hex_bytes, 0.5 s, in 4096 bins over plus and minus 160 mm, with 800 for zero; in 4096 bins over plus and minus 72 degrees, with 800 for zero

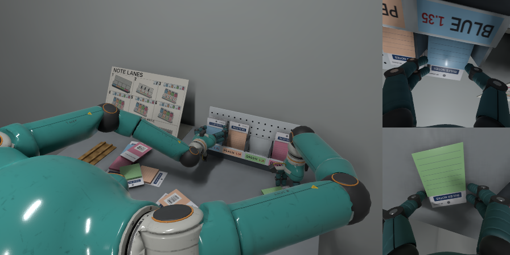R 327 674 629, 0 100 1, -11 -1 99, 81, tips 0 -50 145, 12 48 147, -12 48 147. L 92 579 888, 43 11 89, -90 13 42, 69, tips 0 45 145, 12 -42 146, -12 -41 146. Base. Camera 690, 0 54 84, 100 1 0

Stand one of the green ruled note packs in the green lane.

8018038047F97FE8018F18008A07FF80075A80080074D7FC8008008008008008006FA8008AA80D80076D80D80076D80F800800800
